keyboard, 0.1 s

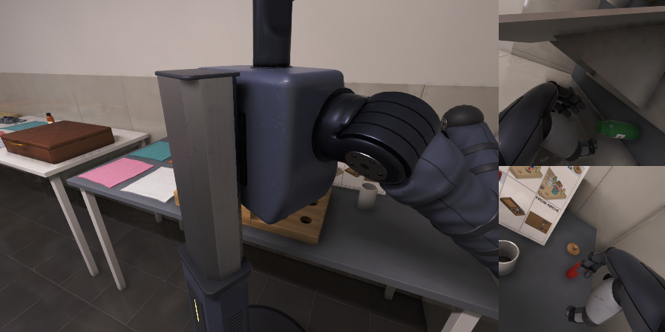R 533 346 631, 0 100 0, 57 0 82, 54, tips 15 12 124, 24 82 126, 7 81 126, -10 41 66, -22 39 60. L 325 414 1163, 43 89 18, -68 19 71, 50, tips 15 -14 124, 21 -79 125, 4 -79 125, -13 -80 122, -27 -82 109. Base. Camera 534, -1 43 90, 100 2 0

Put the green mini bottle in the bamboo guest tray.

L> f2
